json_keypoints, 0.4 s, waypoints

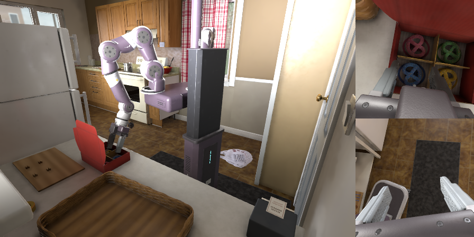R 263 -313 188, 46 26 -85, 50 -87 0, 94. L 81 432 80, -10 45 -89, 98 21 0, 60. Base. Camera -769 758 566, 69 -63 -36, -67 -74 1
{"right": {"points": [207.7, -344.7, 289.9, 234.7, -264.0, 187.9, 291.5, -362.8, 188.5]}, "left": {"points": [92.2, 377.9, 185.9, 119.9, 440.6, 79.5, 41.3, 423.9, 79.5]}, "base": [0.0, 0.0, 0.000]}

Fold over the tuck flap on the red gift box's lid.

{"right": {"points": [256.4, -336.4, 308.6, 242.7, -271.9, 193.3, 335.9, -336.9, 202.3]}, "left": {"points": [152.8, 368.6, 210.3, 203.9, 400.4, 99.0, 125.9, 419.8, 97.8]}, "base": [0.0, 0.1, 0.000]}
